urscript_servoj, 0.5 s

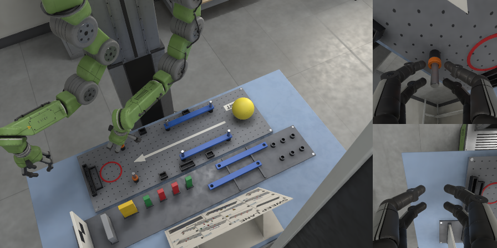R joints 62 -22 66 66 126 141 -27, 259 -533 141, 0 0 -100, -1 100 0, 32, tips 18 -24 146, 18 24 147, -18 24 146, -18 -25 147. L joints -60 0 28 69 163 112 -19, 228 -229 45, -24 -24 -94, 71 -70 0, 32, tips 18 24 147, 18 -24 146, -18 -24 146, -18 23 146. Torso joints 804. Base. Camera 1010 -188 1325, -49 18 -85, 42 91 -5
servoj([1.0825, -0.3921, 1.1566, 1.1455, 2.1905, 2.4567, -0.4683]) # right
rq_move(189) # right
set_thumb([0.018, -0.024, 0.146]) # right
set_index([0.018, 0.024, 0.147]) # right
set_middle([-0.018, 0.024, 0.146]) # right
set_ring([-0.018, -0.025, 0.147]) # right
servoj([-1.0549, 0.0026, 0.4867, 1.2097, 2.8392, 1.9481, -0.3357]) # left
rq_move(190) # left
set_thumb([0.018, 0.024, 0.147]) # left
set_index([0.018, -0.024, 0.146]) # left
set_middle([-0.018, -0.024, 0.146]) # left
set_ring([-0.018, 0.023, 0.146]) # left
set_torso([0.804])
set_base([0.000, 0.000, 0.0000])

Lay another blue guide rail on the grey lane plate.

servoj([1.0816, -0.3934, 1.1573, 1.1465, 2.1898, 2.4572, -0.4680]) # right
rq_move(190) # right
servoj([-0.9799, -0.0846, 0.6064, 1.3011, 2.7255, 2.1478, -0.4471]) # left
rq_move(191) # left
set_ring([-0.018, 0.024, 0.146]) # left
set_base([0.000, 0.000, 0.0001])
